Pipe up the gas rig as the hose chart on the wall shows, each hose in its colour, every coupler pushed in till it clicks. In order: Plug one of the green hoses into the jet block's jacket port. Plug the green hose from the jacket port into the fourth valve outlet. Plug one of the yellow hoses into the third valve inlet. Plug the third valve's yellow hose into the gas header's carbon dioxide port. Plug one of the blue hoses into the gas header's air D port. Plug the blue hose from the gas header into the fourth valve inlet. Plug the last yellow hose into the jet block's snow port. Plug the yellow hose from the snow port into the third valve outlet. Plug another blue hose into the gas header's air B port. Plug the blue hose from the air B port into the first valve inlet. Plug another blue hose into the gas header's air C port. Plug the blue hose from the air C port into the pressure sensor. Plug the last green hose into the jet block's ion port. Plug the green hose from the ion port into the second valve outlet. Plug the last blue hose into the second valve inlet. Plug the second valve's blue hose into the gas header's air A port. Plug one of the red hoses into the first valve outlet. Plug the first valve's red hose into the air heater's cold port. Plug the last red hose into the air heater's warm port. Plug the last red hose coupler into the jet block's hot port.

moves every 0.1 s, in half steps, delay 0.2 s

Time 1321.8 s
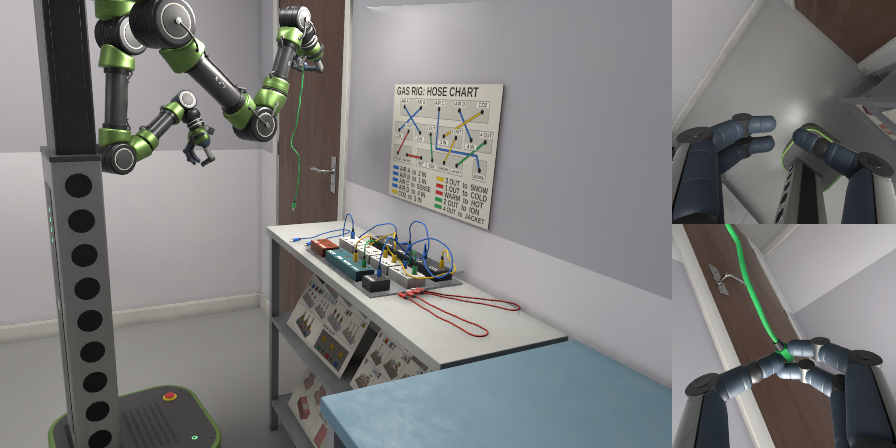C514 R469482716478548585407463497000t500491627i512512632m488499629e438524638 L372570740491594533587524457016t500517630i512484631m488484630e323556664

hold
hold
hold
hold
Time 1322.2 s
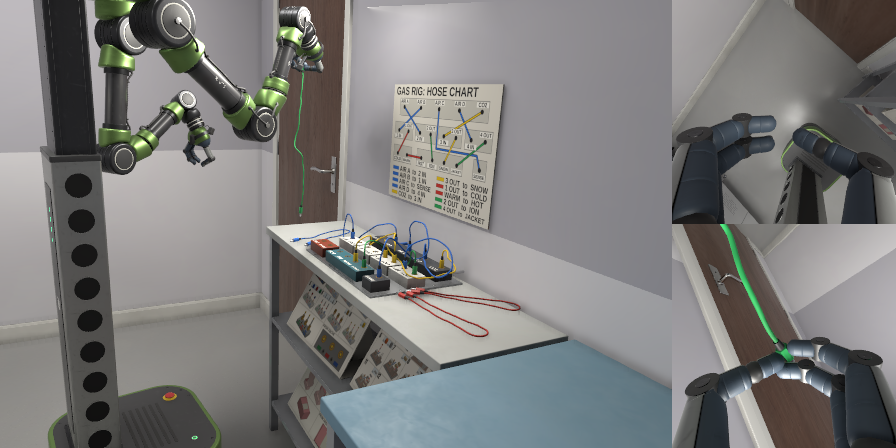C514 R469482716478548585407463497000t500491627i512512632m488499629e438524638 L372570740491594533587524457016t500517630i512484631m488484630e323556664

hold
hold
hold
R498520499500502504500
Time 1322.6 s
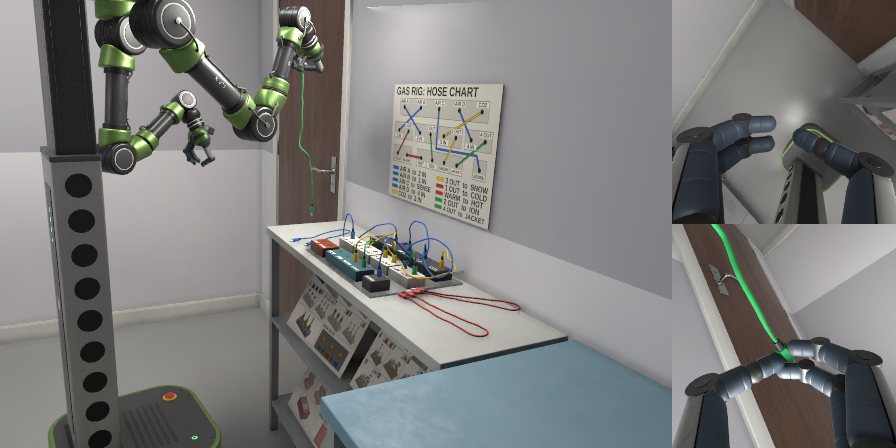C514 R469482716478548585407463497000t500491627i512512632m488499629e438524638 L372570740491594533587524457016t500517630i512484631m488484630e323556664

R497544501502506510500
R496574503504510518500
R497592501510516525500
R500600491511524535500
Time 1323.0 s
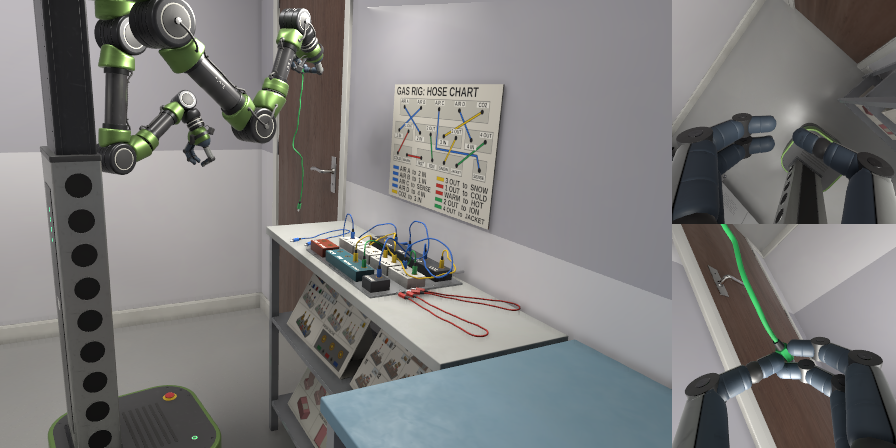C514 R469485717477548585408461498000t500491627i512512632m488499629e438526637 L372570740491594533587524457016t500517630i512484631m488484630e323556664

R506598479516530544500
R510586467517534549500
R511576461518536552500
R511564456518536552500
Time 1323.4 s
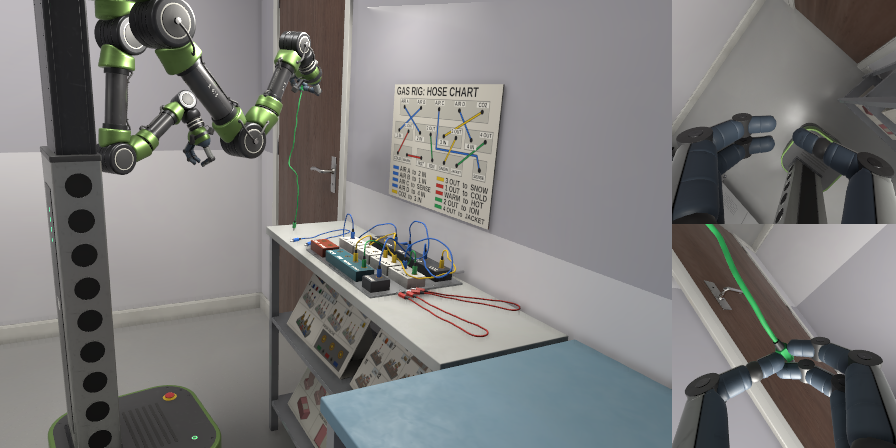C514 R469500716480539590416445505000t500491627i512512632m488499629e431537628 L372570740491594533587524457016t500517630i512484631m488484630e323556664

R511560456517536554500
R512554454518538552500
R513552453518538552500
R512550450518538552500
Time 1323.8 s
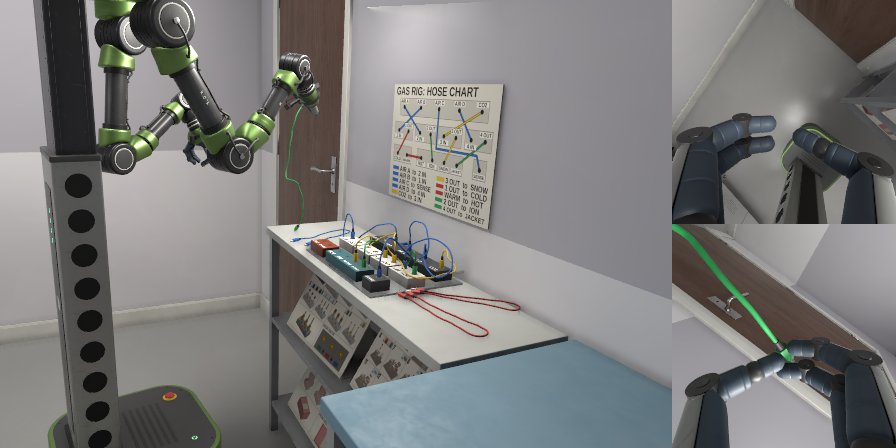C514 R472512709491523597442420514000t500491627i512512632m488499629e422547614 L372570740491594533587524457016t500517630i512484631m488484630e323556664

R513548448518538552500
R514548446518538552500
R513548444519540550500
R515546440521540551500
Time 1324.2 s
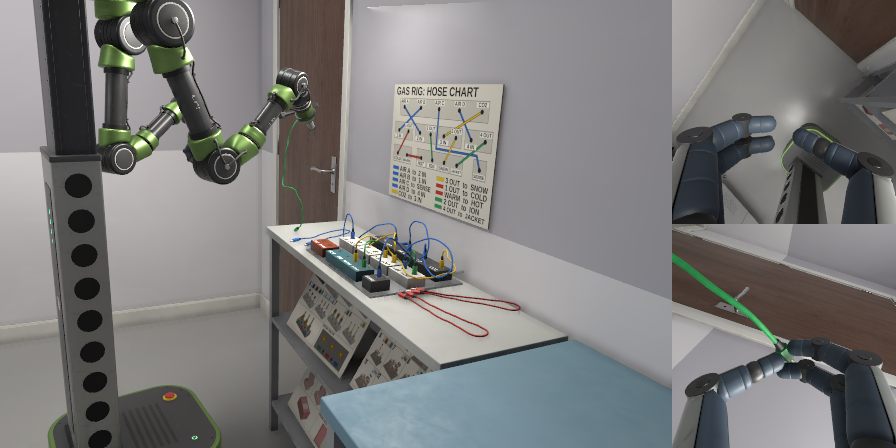C514 R474521702508512599471405514000t500491627i512512632m488499629e414553604 L372570740491594533587524457016t500517630i512484631m488484630e323556664

R513546439521540551500
R517546437521540551500
R515546436520540548500
R518546435520540548500
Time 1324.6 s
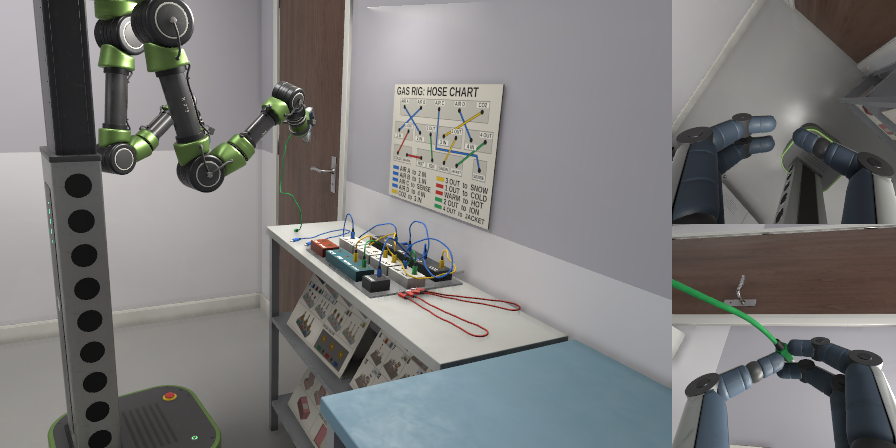C514 R477527693525507597498400507000t500491627i512512632m488499629e407555597 L372570740491594533587524457016t500517630i512484631m488484630e323556664

R516546434522540549500
R517546432522540549500
R517546432522540549500
R518546430522540549500
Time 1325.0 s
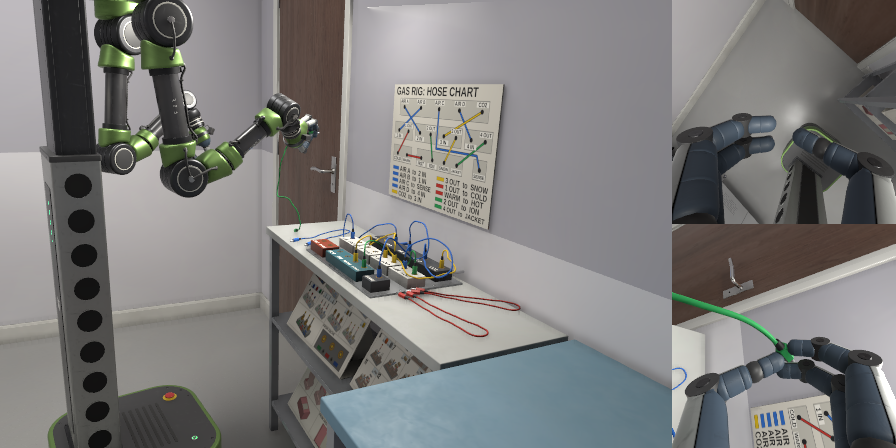C514 R481535683545506589526404493000t500491627i512512632m488499629e398557589 L372570740491594533587524457016t500517630i512484631m488484630e323556664

R518546429522540549500
R519546427525540548500
R520546425525540548500
R518546424525540548500
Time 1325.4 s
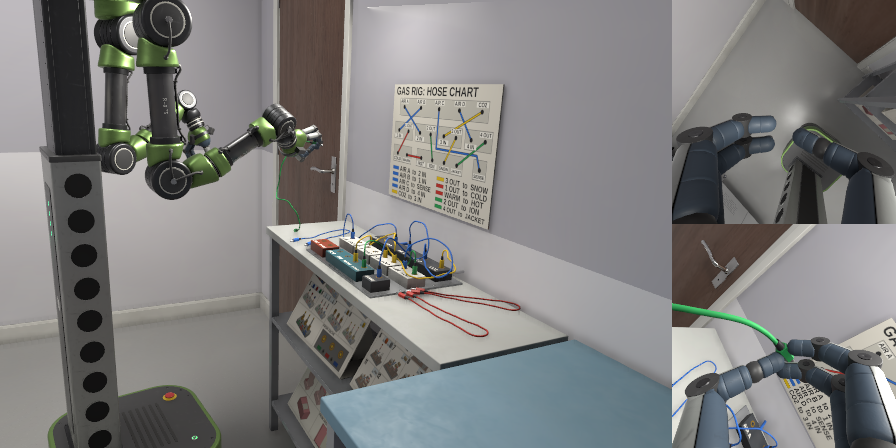C514 R484543672562511578548417473000t500491627i512512632m488499629e390557584 L372570740491594533587524457016t500517630i512484631m488484630e323556664

R518548424525540548500
R518548421525540548500
R519550420526540547500
R519550415526538547500
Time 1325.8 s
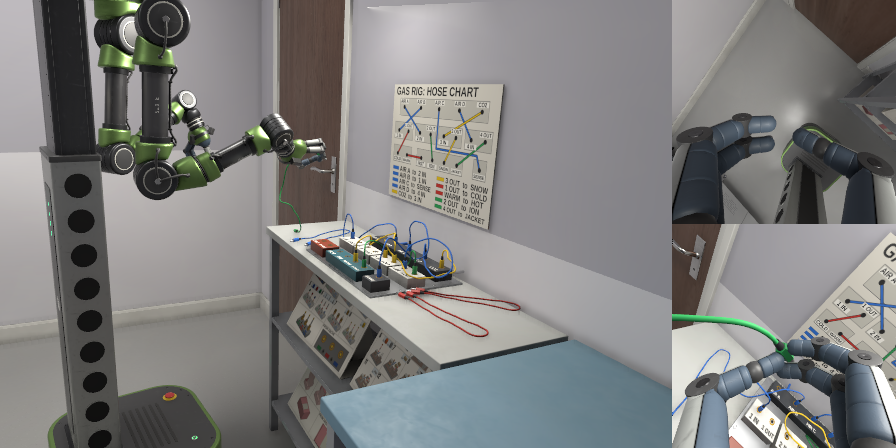C514 R488551659574520564560437450000t500491627i512512632m488499629e383557581 L372570740491594533587524457016t500517630i512484631m488484630e323556664

R519552413525538548500
R520554409524534550500
R518556408522530549500
R516556407520524548500
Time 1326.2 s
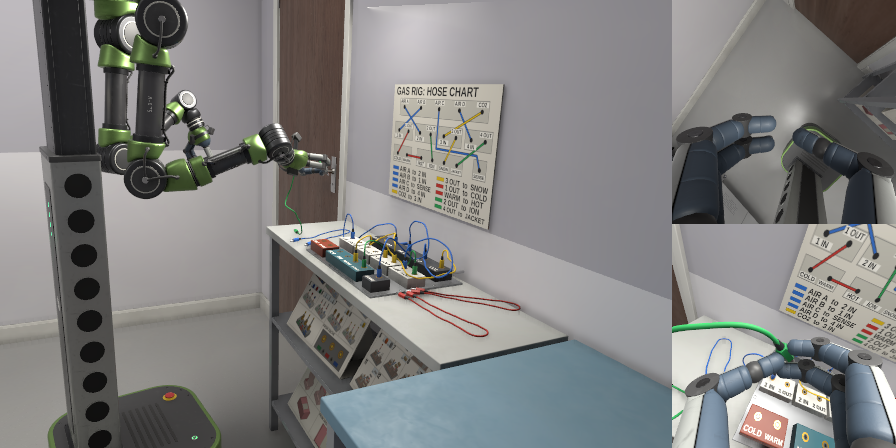C514 R492561644579535550560466428000t500491627i512512632m488499629e377556581 L372570740491594533587524457016t500517630i512484631m488484630e323556664

R516554407518520545500
R513556408518520539500t500506497i500491495
R511558407518522531500t500507496i500490494m500497498
R511560409518524527500t500505497i500491495m500498498
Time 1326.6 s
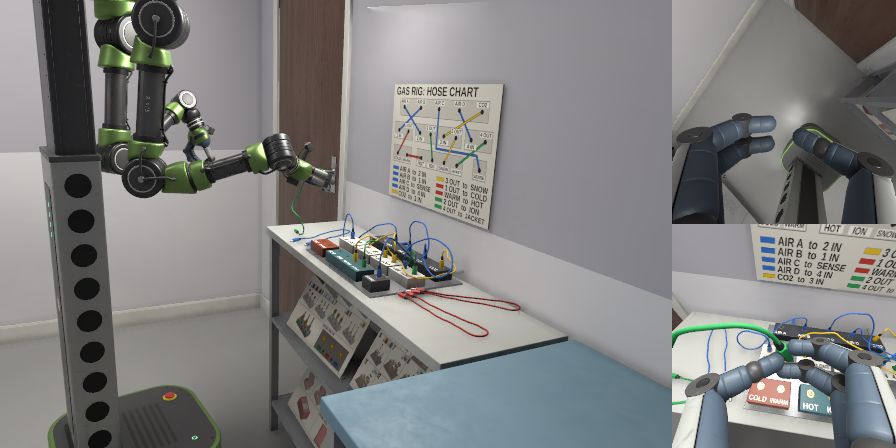C514 R494569630575549545556489418000t500491627i512512632m488499629e378557583 L372570740491594533587524457016t500517630i512484631m488484630e323556664

R510562411518524523500t500506497
R510568418517526520500t500504498i500493496m500499499
R510576424516528517500m500499500
R512584437516530517500t500503499
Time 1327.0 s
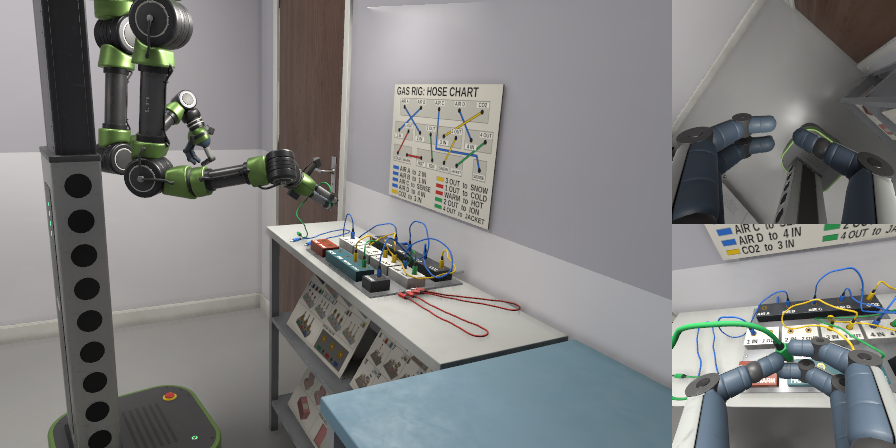C514 R497581614571557541544508411000t500491628i512512632m488499629e380557586 L372570740491594533587524457016t500517630i512484631m488484630e323556664

R513590448516530517500
R511582465512526515500t500504498m500499499
R508566479510518512500t500505497i500492496m500498499
R504540493505510507500t500506496i500491495m500497498
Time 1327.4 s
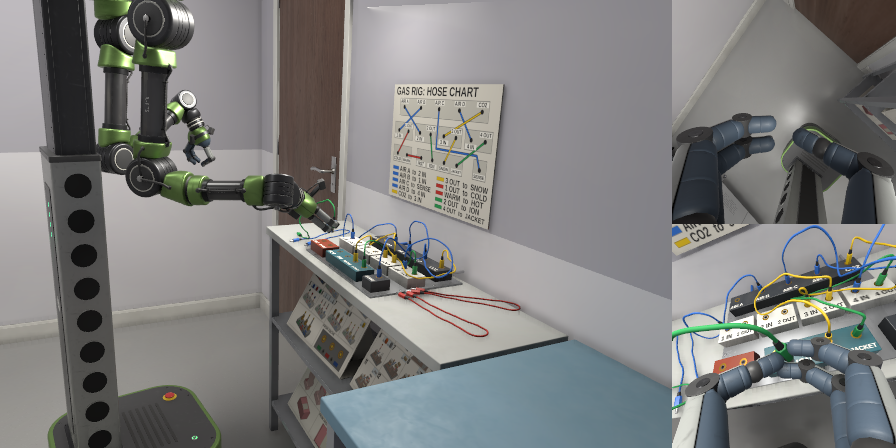C514 R499595603571561535528521406000t500491628i512512632m488499629e381557587 L372570740491594533587524457016t500517630i512484631m488484630e323556664

hold
Rt500506497
R498500499t500503499i500493497m500499500
hold
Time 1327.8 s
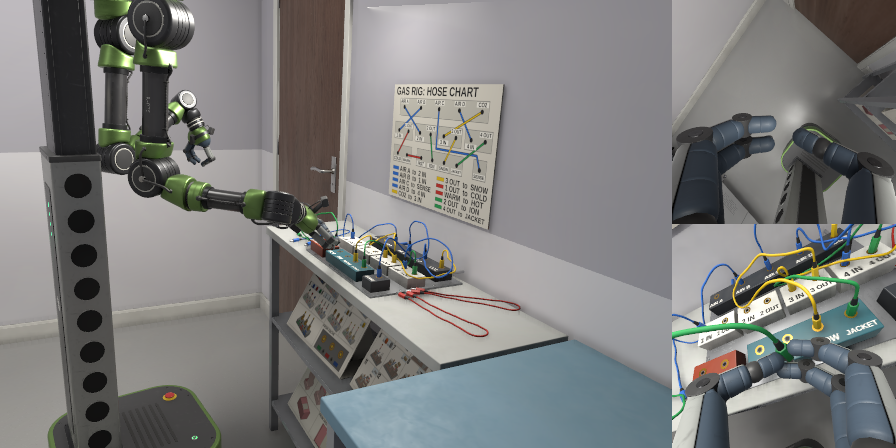C514 R500602602571563533521525406000t500492628i512512632m488499629e382557587 L372570740491594533587524457016t500517630i512484631m488484630e323556664

Ri500493496
Rt500505498m500499499
Rt500506496i500492495m500498498
hold
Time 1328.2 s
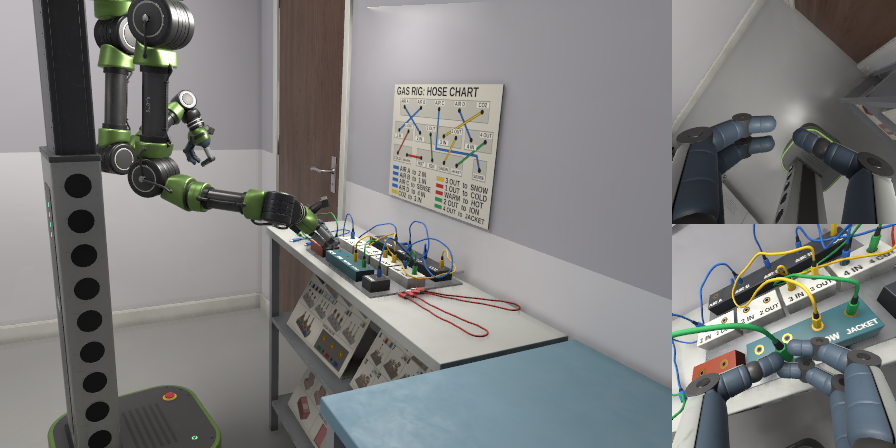C514 R500602602571563532521525406000t500491628i512511632m488499629e382557587 L372570740491594533587524457016t500517630i512484631m488484630e323556664

Rt500506496i500491495m500497498
Rt500504499i500493496m500499500
hold
R499498502t500504498
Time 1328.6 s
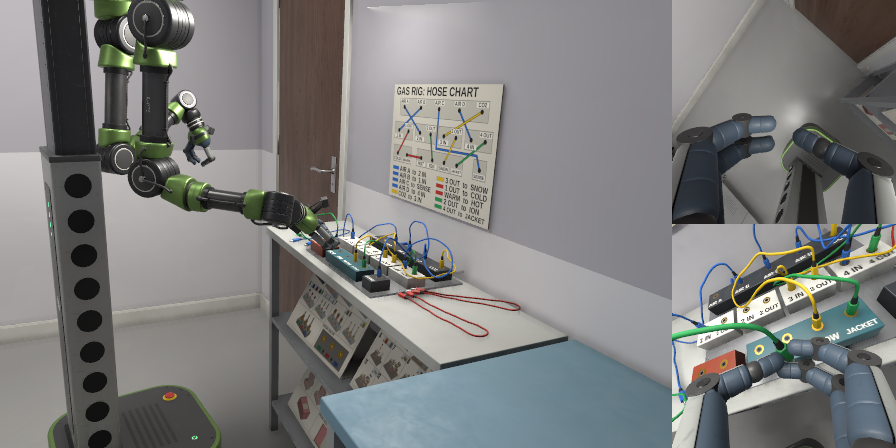C514 R500602602571563532521525406000t500492628i512512632m488499629e382557587 L372570740491594533587524457016t500517630i512484631m488484630e323556664

Rt500505497i500492495m500498498
Rt500506496i500491495m500497498
hold
Rt500505497i500492495m500498499
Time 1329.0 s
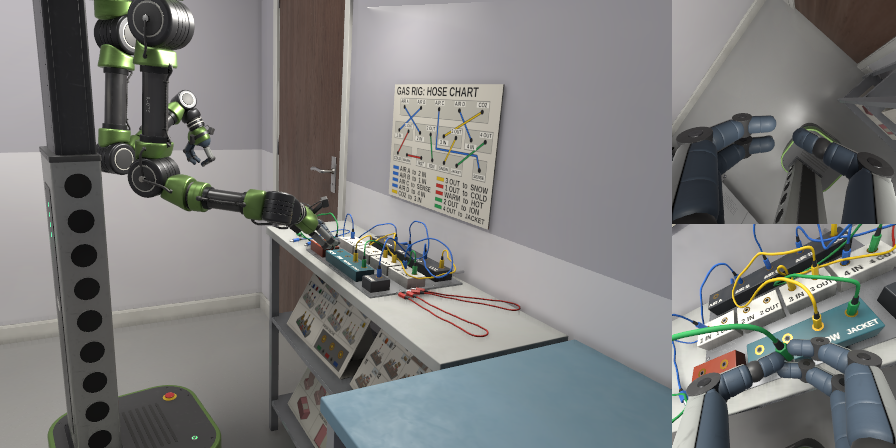C514 R500602602571563532521525406000t500492628i512512632m488499629e382557587 L372570740491594533587524457016t500517630i512484631m488484630e323556664

Rt500503498i500493496m500499499
hold
R506502501503502499500
R521508508504502497500t500504498i500492496
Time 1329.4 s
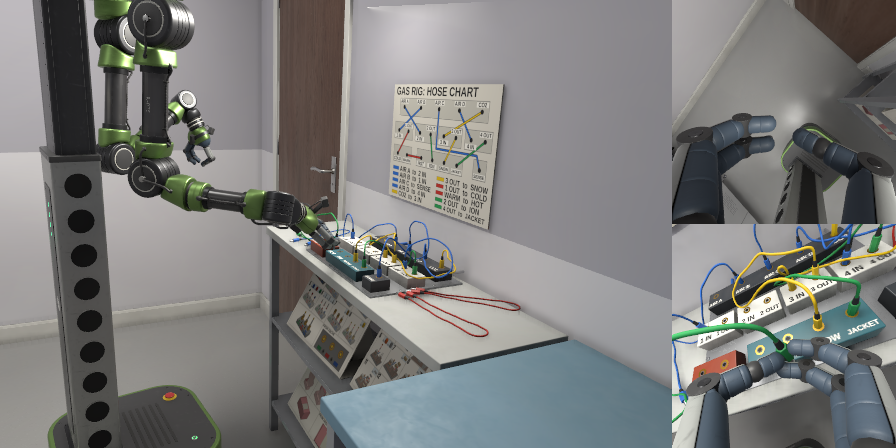C514 R500602602571563532521525406000t500492628i512512632m488499629e382557587 L372570740491594533587524457016t500517630i512484631m488484630e323556664

R534514513505502494500t500505497i500492495m500498499
R540518518505502489500t500506496i500491495m500497498
R538522517506502488500
R530522515506502488500t500505497i500492495m500498499
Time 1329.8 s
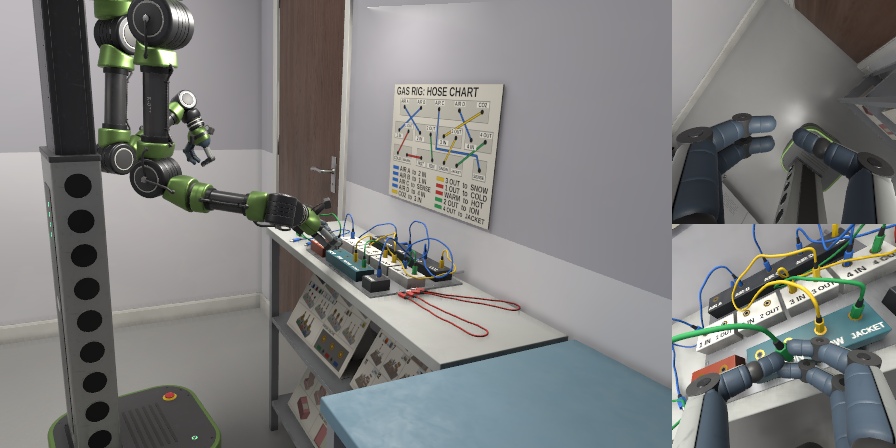C514 R503603603572561533521526406000t500491628i512512632m488499629e384557586 L372570740491594533587524457016t500517630i512484631m488484630e323556664

R519520512507502490500t500504498i500493496m500499499
R510516507
R504512505
R501510503
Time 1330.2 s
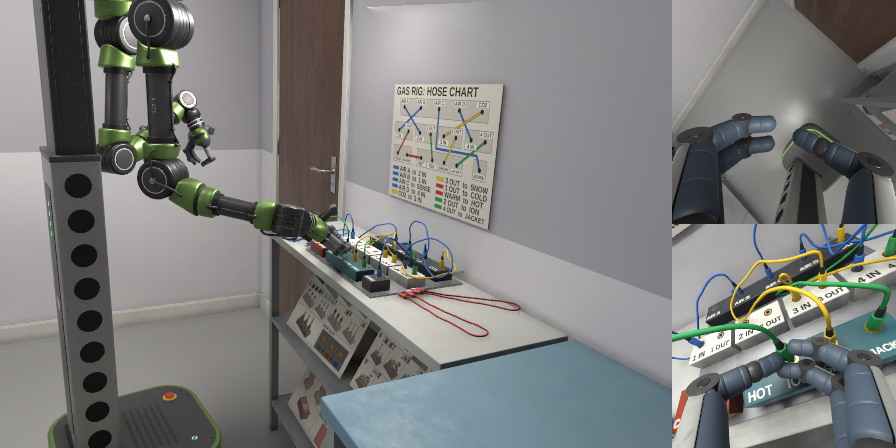C514 R509607606576555534522528406000t500492628i512512632m488499629e388557585 L372570740491594533587524457016t500517630i512484631m488484630e323556664

R500508500
R496508498495500504500
R495508497494500508500
R493506496492500512500
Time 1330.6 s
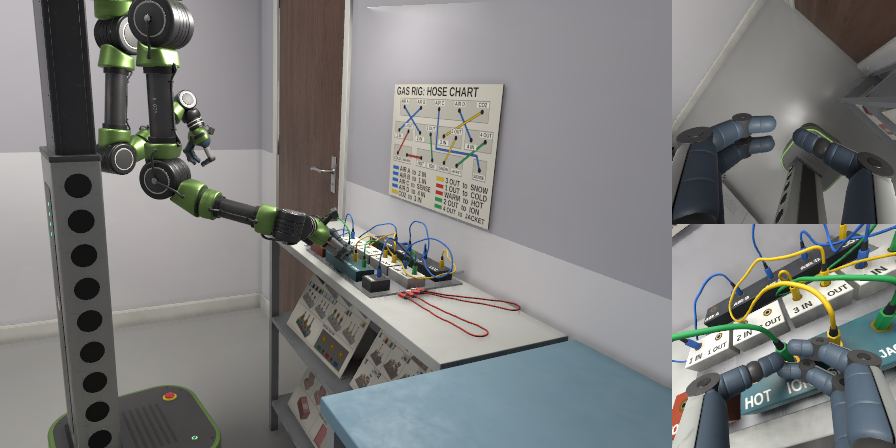C514 R510609607577554535522529407000t500492628i512512632m488499629e390557585 L372570740491594533587524457016t500517630i512484631m488484630e323556664

R493506496492500512500m500498499
Rt500505497i500492495
Rt500507496i500491495m500497498
Rt500508495i500490494m500496497
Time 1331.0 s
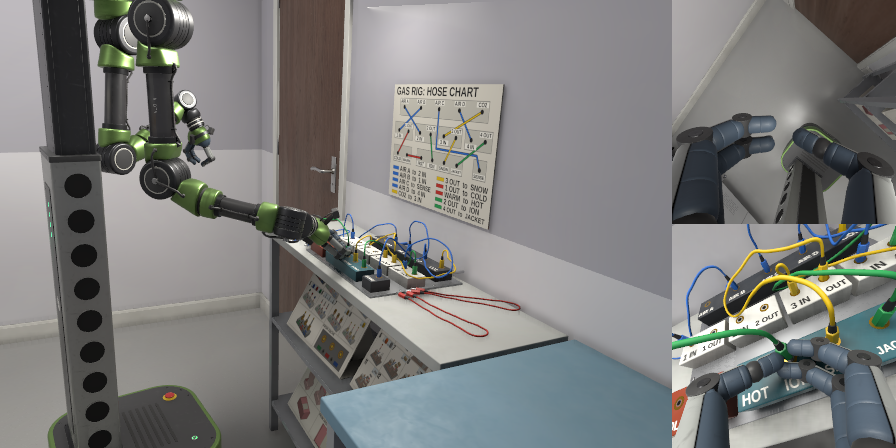C514 R509610606574560532520526406000t500491628i512512632m488499629e390557585 L372570740491594533587524457016t500517630i512484631m488484630e323556664

Ri500489494m500495497
Rt500509494i500488493
R498502499499500502500
R498502499494500508500
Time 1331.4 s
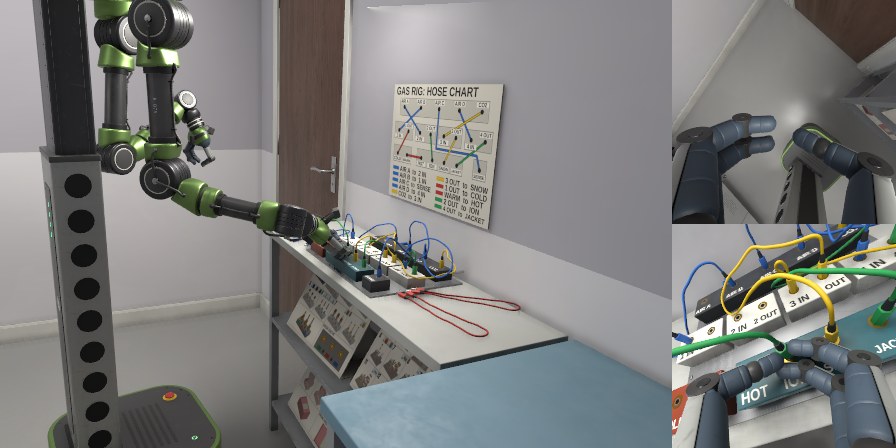C514 R509610606573561532520525405000t500491628i512512632m488498629e390557585 L372570740491594533587524457016t500517630i512484631m488484630e323556664

R498502499490500515500
R496502498485500521500
R496502498484500523500
R496502498483500525500
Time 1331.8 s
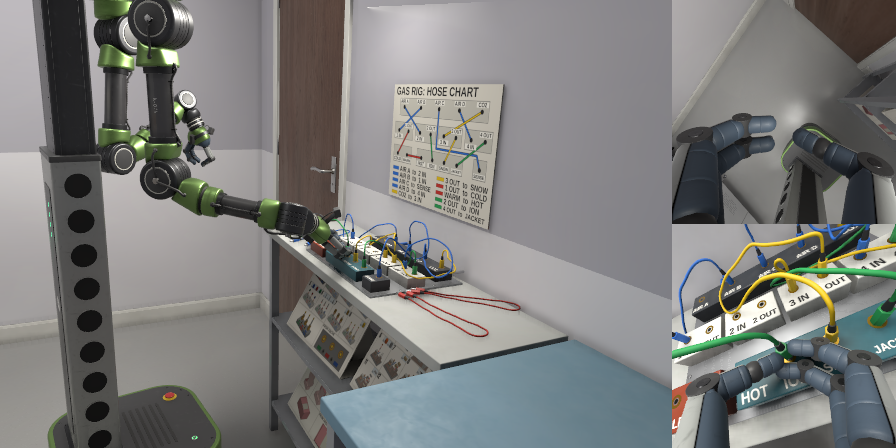C514 R509610606570565529519523404000t500492628i512512632m488498628e390557584 L372570740491594533587524457016t500517630i512484631m488484630e323556664

R496502498484502523500
R496504498489502517500
R497506496493500510500
R496506495
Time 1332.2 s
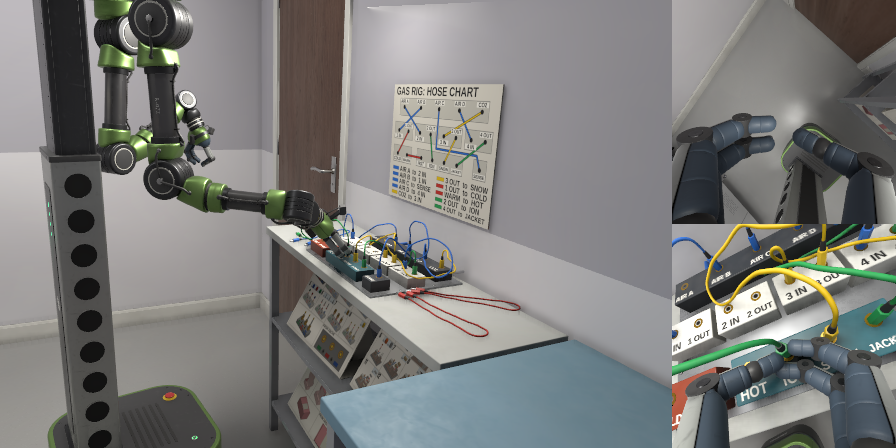C514 R509610606561576522516516403000t500491628i512512632m488498628e393557584 L372570740491594533587524457016t500517630i512484631m488484630e323556664

R495506497
R496504500
R496504503
R497504501
